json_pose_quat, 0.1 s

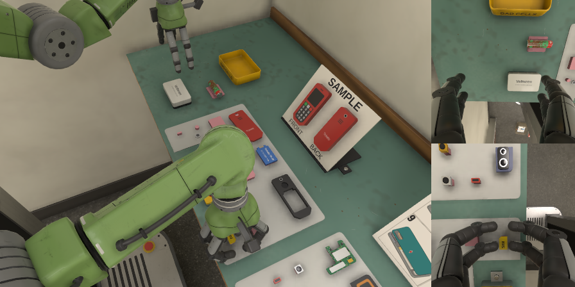R 345 -173 12, 0 -21 -98, -100 -1 0, 15, tips 18 -16 131, 18 15 131, -18 16 131, -18 -16 131. L 418 364 105, 0 0 -100, 0 -100 0, 126, tips 18 74 147, 18 -74 147, -18 -74 147, -18 74 147. Base. Camera 234 -349 605, 24 57 -79, 91 -41 -1
{"right": {"position": [0.345, -0.173, 0.012], "rotation": [0.074, 0.705, -0.701, 0.073], "gripper": 0.015, "thumb": [0.018, -0.016, 0.131], "index": [0.018, 0.015, 0.131], "middle": [-0.018, 0.016, 0.131], "ring": [-0.018, -0.016, 0.131]}, "left": {"position": [0.418, 0.364, 0.105], "rotation": [0.000, 1.000, 0.000, -0.001], "gripper": 0.126, "thumb": [0.018, 0.074, 0.147], "index": [0.018, -0.074, 0.147], "middle": [-0.018, -0.074, 0.147], "ring": [-0.018, 0.074, 0.147]}, "base": [0.000, 0.000, 0.000]}

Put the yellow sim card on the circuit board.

{"right": {"position": [0.346, -0.173, 0.010], "rotation": [0.073, 0.705, -0.702, 0.073], "index": [0.018, 0.016, 0.131]}, "left": {"position": [0.418, 0.364, 0.106], "rotation": [0.001, 1.000, 0.000, -0.001]}}
